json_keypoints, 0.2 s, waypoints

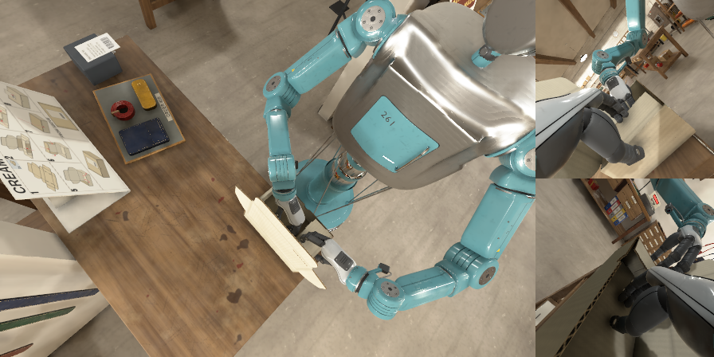R 485 -34 19, 25 1 -97, 7 100 3, 28, tips 15 26 124, 21 68 125, 4 68 125. L 489 75 75, 10 -39 -92, 5 92 -38, 58, tips 15 -11 124, 21 -84 125, 4 -83 125. Base. Camera 722 -53 822, -35 -14 -93, -71 68 16
{"right": {"points": [454.8, -35.3, 135.0, 483.3, -57.9, 18.2, 486.7, -10.4, 19.5], "thumb": [15.3, 25.6, 123.9], "index": [21.1, 68.4, 125.4], "middle": [3.9, 67.9, 125.0]}, "left": {"points": [476.5, 121.8, 184.4, 490.7, 110.9, 59.6, 486.5, 39.4, 89.5], "thumb": [15.2, -10.8, 124.4], "index": [21.1, -83.8, 125.3], "middle": [4.2, -83.0, 125.3]}, "base": [0.0, 0.0, 0.000]}

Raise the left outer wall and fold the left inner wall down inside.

{"right": {"points": [455.4, -33.2, 123.6, 482.6, -62.5, 7.1, 486.7, -6.6, 7.4], "thumb": [15.2, 25.6, 124.0], "index": [22.2, 84.4, 127.2], "middle": [3.9, 68.1, 125.1]}, "left": {"points": [476.3, 114.3, 180.3, 493.8, 110.8, 55.4, 488.3, 37.7, 80.8], "thumb": [15.0, -10.5, 124.4], "index": [21.5, -83.3, 125.4], "middle": [4.2, -83.3, 125.3]}, "base": [0.1, 0.0, 0.000]}
